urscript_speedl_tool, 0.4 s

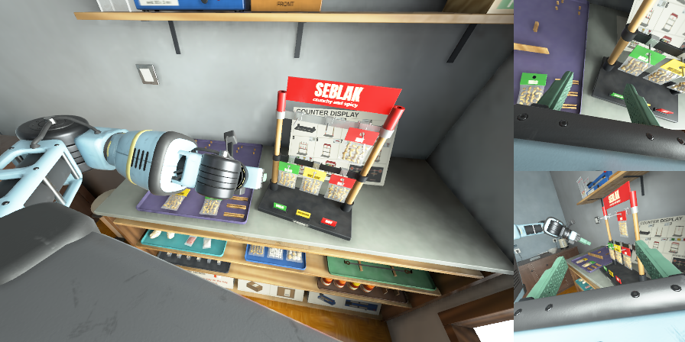R 459 292 95, -70 -18 69, 70 1 71, 101. L -21 365 389, 23 66 72, 96 -5 -27, 75. Base. Head 21 42. Camera 585, 0 67 74, 100 0 0

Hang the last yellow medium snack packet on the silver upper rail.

speedl(in_tool([0.000, 0.000, 0.000, 0.00, 0.00, 0.00]), a=5) # right
rq_move(21) # right
speedl(in_tool([-0.047, -0.231, 0.043, 0.06, -0.47, -0.06]), a=5) # left
rq_move(81) # left
set_base([0.000, 0.000, 0.000])
set_head([0.00, 0.00])
